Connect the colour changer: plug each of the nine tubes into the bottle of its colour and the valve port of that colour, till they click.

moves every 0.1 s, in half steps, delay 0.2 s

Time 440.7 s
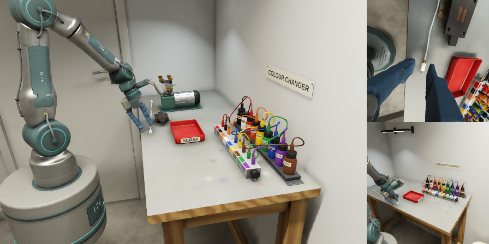C522 R457609519537593502593463504030e383486466

hold
R503510503500492500481
R507522509500486500500
R510530508500488500500
R509528503
R504522499
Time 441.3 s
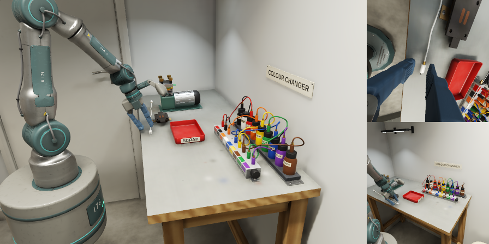C522 R457611520537593504592463508029e385487468

R501516498501500498500
R497512497
R499512497501500498489
R500510500
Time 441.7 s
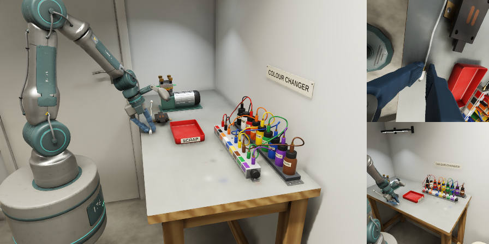C522 R459617521537593504592463511010e389488472

R500510500500500500500
hold
hold
hold
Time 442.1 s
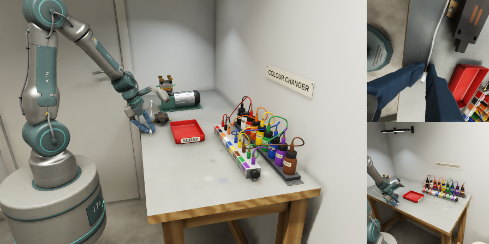C522 R459618521538592505592461511008e389488473

R501484496
R506452489502502501500
R517412472511506498500
R525390454524510494500
